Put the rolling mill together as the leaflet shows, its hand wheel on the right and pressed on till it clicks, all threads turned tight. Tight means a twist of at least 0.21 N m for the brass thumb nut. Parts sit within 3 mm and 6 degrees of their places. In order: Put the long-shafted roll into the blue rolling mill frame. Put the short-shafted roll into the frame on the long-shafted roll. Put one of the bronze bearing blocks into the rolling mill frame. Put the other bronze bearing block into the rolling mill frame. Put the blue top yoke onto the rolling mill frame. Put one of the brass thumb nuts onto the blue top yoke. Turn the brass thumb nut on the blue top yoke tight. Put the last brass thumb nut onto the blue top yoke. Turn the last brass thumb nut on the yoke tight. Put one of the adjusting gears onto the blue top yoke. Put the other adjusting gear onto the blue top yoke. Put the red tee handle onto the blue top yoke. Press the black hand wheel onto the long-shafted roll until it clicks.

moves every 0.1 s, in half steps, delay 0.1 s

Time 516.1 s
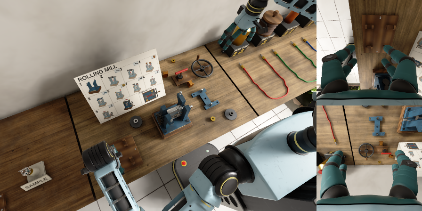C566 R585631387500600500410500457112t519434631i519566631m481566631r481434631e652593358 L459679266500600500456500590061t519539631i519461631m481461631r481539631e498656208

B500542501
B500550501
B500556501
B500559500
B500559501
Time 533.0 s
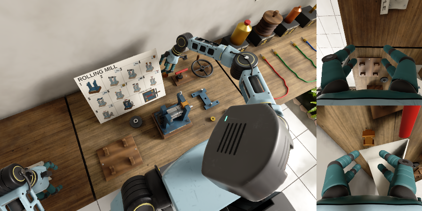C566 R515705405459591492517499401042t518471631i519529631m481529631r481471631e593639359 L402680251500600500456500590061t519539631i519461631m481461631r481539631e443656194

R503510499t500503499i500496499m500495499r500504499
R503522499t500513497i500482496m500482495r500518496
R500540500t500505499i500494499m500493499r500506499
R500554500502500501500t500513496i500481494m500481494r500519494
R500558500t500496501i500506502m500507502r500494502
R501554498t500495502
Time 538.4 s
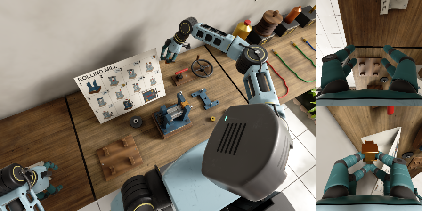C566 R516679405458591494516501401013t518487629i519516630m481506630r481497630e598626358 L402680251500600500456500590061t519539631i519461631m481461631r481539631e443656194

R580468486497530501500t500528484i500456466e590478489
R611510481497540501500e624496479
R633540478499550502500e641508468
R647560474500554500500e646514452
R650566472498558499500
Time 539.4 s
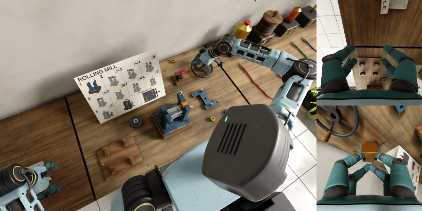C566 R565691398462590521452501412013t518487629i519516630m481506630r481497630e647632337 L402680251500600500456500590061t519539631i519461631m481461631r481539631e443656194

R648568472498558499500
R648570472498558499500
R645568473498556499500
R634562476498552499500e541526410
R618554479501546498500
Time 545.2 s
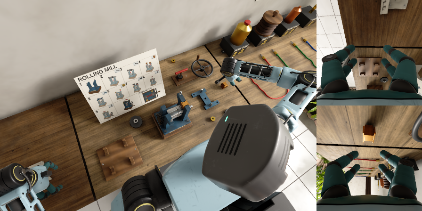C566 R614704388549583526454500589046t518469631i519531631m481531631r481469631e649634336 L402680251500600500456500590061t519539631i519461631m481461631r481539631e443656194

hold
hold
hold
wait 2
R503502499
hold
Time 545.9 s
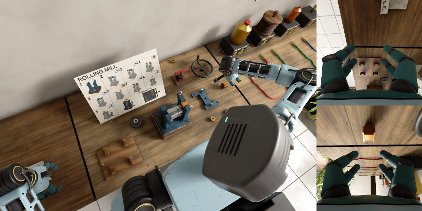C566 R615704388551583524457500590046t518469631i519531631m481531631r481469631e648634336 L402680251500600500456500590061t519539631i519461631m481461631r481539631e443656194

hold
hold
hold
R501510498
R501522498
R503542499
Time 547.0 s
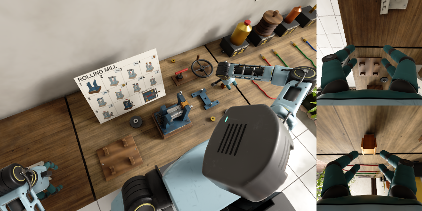C566 R615716388551583523458501591046t518469631i519531631m481531631r481469631e645636340 L402680251500600500456500590061t519539631i519461631m481461631r481539631e443656194

hold
R501504498
hold
Rt500505501i500495501m500494500r500505501
Rt500512501i500489501m500488500r500511501
Rt500512500i500488500m500487500r500512500
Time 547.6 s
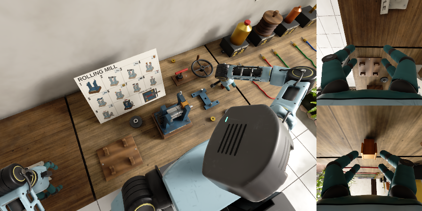C566 R615718388551583523458500591041t518471631i519529631m481528631r481471631e644636340 L402680251500600500456500590061t519539631i519461631m481461631r481539631e443656194

Rt500513500i500488500m500487500r500512500
Rt500503498i500495498m500495498r500505498
Rt500515493i500476490m500480490r500520491
R503500499t500526485i500460475m500467477r500534478
Rt500531482i500455469m500464473r500537473
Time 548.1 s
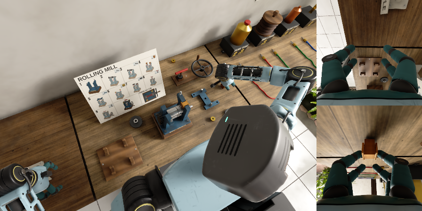C566 R615718388551583523458500591025t518480631i519522631m481508627r481491627e644636340 L402680251500600500456500590061t519539631i519461631m481461631r481539631e443656194

Rt501532482i500453467m500472478r500529478
hold
Rm500472479
hold
hold
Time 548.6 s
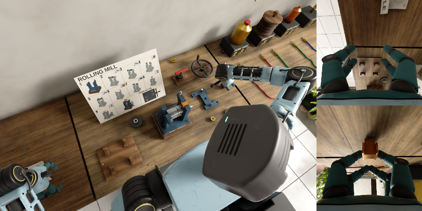C566 R615718388551583523458500591024t519481630i519521631m481504625r481495625e644636340 L403680251500600500456500590061t519539631i519461631m481461631r481539631e443656194

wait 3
R500496500
hold
hold
R501498498
Rt499531483i501453466
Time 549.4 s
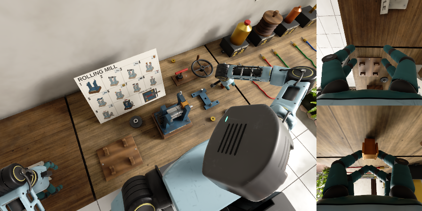C566 R615717388551583523458500591024t519481630i519521631m481504625r481494625e644636340 L403680251500600500456500590061t519539631i519461631m481461631r481539631e443656194

hold
R501496498
R501490498
R494478494500502500500
R483462486500508500500
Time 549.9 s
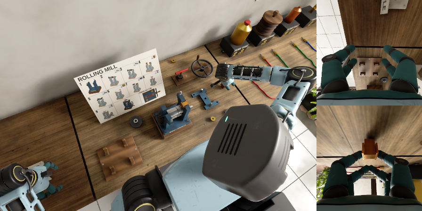C566 R615716388551583523458500591024t518481630i519521631m481504625r481494625e645636340 L403680251500600500456500590061t519539631i519461631m481461631r481539631e443656194

R464446474500516500500
R441430460500526500500
R419420445500536500500
R402416433500546500500
R390416425500550500500t500531484i501452466
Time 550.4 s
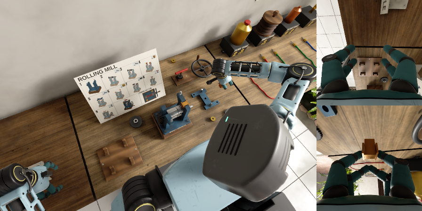C566 R603703380554583514475500597024t518481630i519521631m481504625r481494625e640633344 L403680251500600500456500590061t519539631i519461631m481461631r481539631e443656194

R385416421498554499500i501452465e413470554
R383416420498554499500i501452465e404446549
R383414420498554499500e397422540
R383414418498554499500e392410528
R383414418498556499500e398416518
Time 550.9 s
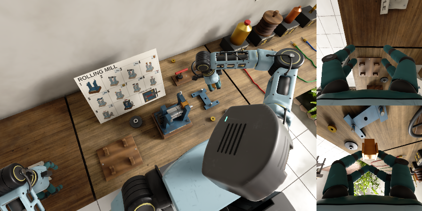C566 R579686364555583494511500599024t518481630i519521631m481504625r481494625e621622353 L402680251500600500456500590061t519539631i519461631m481461631r481539631e443656194

R385414419498556499500e399420505
R385414419500556500500e404428498
R385416419500556500500e410438492
R383420418500556500500i501452465
R382432416499558502500i501452465
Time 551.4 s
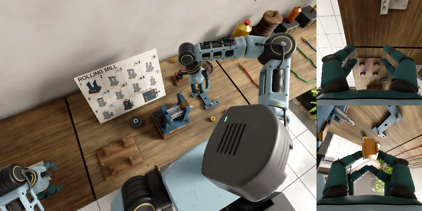C566 R555670347550583474548499588024t518481630i519521631m481504625r481494625e602608353 L402680251500600500456500590061t519539631i519461631m481461631r481539631e443656194

R379446413497558501500i501452465
R375464411497560501500i501452465
R372480408497560501500i501452465
R379492413499558502500i501452464
R391500421499554502500i501452464
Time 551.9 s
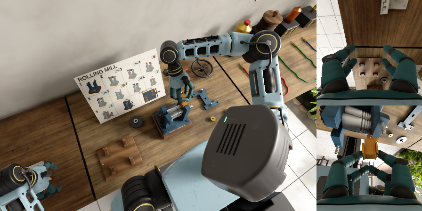C566 R529662330535583457578499562024t518481630i519521631m481504625r481494625e586605351 L402680251500600500456500590061t519539631i519461631m481461631r481539631e443656194

R415504437499544502500i501452464
R439504455499532502500i501452464
R465504472499520502500i501452464
Ri501452464
Ri501452464
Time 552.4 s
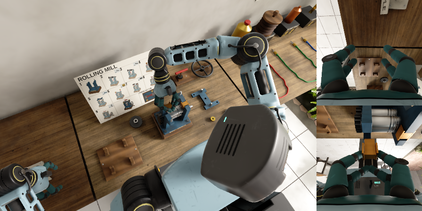C566 R516663321525583450590499544024t518481630i519521631m481504625r481494625e578606350 L402680251500600500456500590061t519539631i519461631m481461631r481539631e443656194

Ri501452464
Ri502452464
Ri502452464
Rt500531485i502452464
R503498499i502452464
Ri502452464
Ri502452464
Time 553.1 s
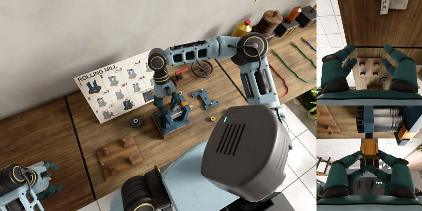C566 R516663320524583450590500544024t518481630i519521631m481504625r481494625e578606350 L402680251500600500456500590061t519539631i519461631m481461631r481539631e443656194

R504500499i502452464
Ri502452464
Ri502452464
Ri502452463
Ri502452463
R503498499i502452463
R501504498i502452463
R501512498502500501500i502452463
R501522496i502452463
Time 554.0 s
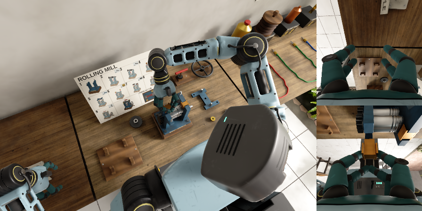C566 R516664320525583450590500544024t518481630i519521631m481504625r481494625e578606350 L402680251500600500456500590061t519539631i519461631m481461631r481539631e443656194

R501528496502498501500i502452463
R501532496i502452463
R503534499i502452463
R503536499i502452463
R503538499i502452463
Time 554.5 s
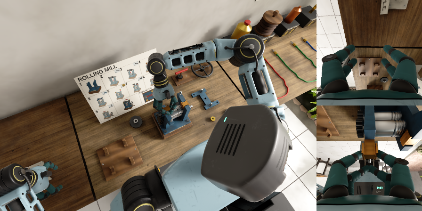C566 R516670320525583450590500545024t518481630i519521631m481504625r481494625e577609351 L402680251500600500456500590061t519539631i519461631m481461631r481539631e443656194

R503540499i502452463e489510501
R503538499i502452463
R503530499i502452463
R503520499i502452463
Ri502452463
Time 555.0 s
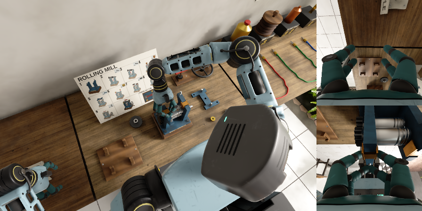C566 R516678320525583450589500545024t518481630i519521631m481504625r481494625e576611351 L402680251500600500456500590061t519539631i519461631m481461631r481539631e443656194

Ri502452463
Ri502452463
Ri502453463
Ri502453463
Ri502453463
R503500499t500517494i501471487m500485491r500516491
Rt500501500i500501500m500499500r500499500
Rt500498500i500502500m500502500r500498500
Rt500496500i500504500m500504500r500496500
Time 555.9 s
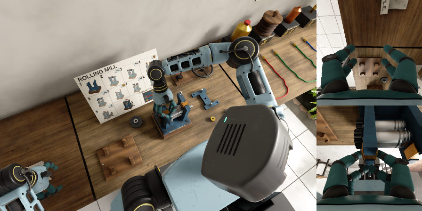C566 R515679320525583451590500545027t518480631i519523631m481505626r481493626e575612351 L402680251500600500456500590061t519539631i519461631m481461631r481539631e443656194

Rt500491500i500508500m500514502r500488502
Rt500491500i500508500m500517504r500485504
Rt500495500i500504500m500517504r500485504
Ri500500499m500512503r500489503
Ri500499500m500508502
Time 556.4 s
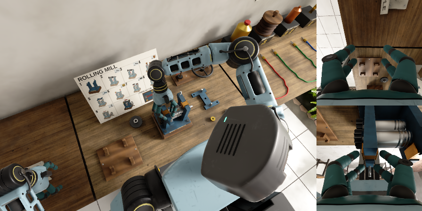C566 R516679320525583451590500545044t518470631i519530631m481522629r481477630e576612351 L402680251500600500456500590061t519539631i519461631m481461631r481539631e443656194

Ri500499500r500496501
R504496499m500503501
R504488499r500498500
R508472502502496501500
R513456506502486501500
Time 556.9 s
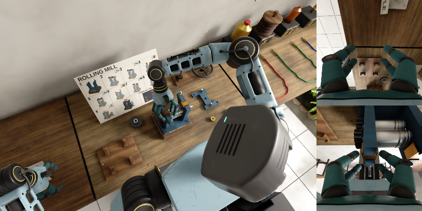C566 R516678320525583451589500545042t518471631i519529631m481528631r481472631e576611351 L402680251500600500456500590061t519539631i519461631m481461631r481539631e443656194

R525442514505466504500t500493500i500507500m500508500r500492500
R540436526508442507500
R558440535511418510500m500506500
R574450545512398514500e532468493
R585464550512386516500r500499500e549470499
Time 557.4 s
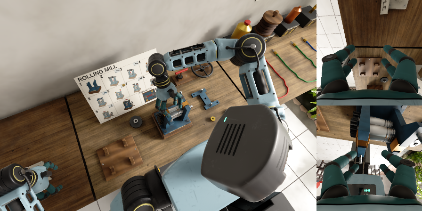C566 R522667325535587465570501572055t518464631i519535631m481535631r481465631e580605350 L402680251500600500456500590061t519539631i519461631m481461631r481539631e443656194

R590474554510380520500e568478503
R591488557508376521500e587494511
R593504557503376522500e605508513
R592526559500376521500e621528516
R592552559496376520500e635548512
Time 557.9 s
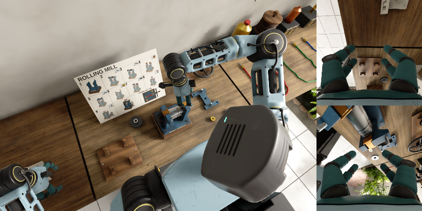C566 R540664337534594502493501600056t518464631i519536631m481536631r481464631e599604352 L402680251500600500456500590061t519539631i519461631m481461631r481539631e443656194

R593578557492376518500e648566504
R593598557488376519500
R593610557484376516500
R593616557483376513500
R593618557482376511500
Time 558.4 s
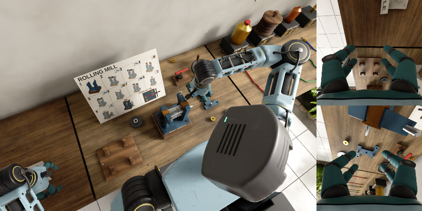C566 R558681350512598515419501559056t518464631i519536631m481536631r481464631e630621349 L402680251500600500456500590061t519539631i519461631m481461631r481539631e443656194

R592620559479376506500
R589616556480380502500
R583608554481390500500
R568588543485410500500
R552566534490434499500e514512483
